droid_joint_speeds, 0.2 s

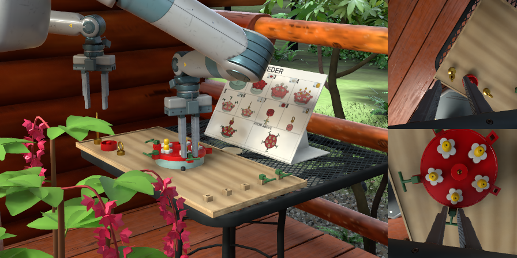R joints 47 46 -75 106 -123 86 9, 497 -269 796, -4 -5 -100, 76 -65 0, 22. L joints 65 31 -86 100 -112 85 87, 571 131 876, 0 0 -100, 31 -95 0, 49. Torso joints 820. Camera -816 -1031 1292, 84 48 -27, 50 -87 0

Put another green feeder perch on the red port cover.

[0.09, 0.04, 0.05, 0.15, 0.10, 0.14, 0.06, 0.83, 0.00, 0.00, 0.00, 0.00, 0.00, 0.00, 0.00, 0.62, 0.000]
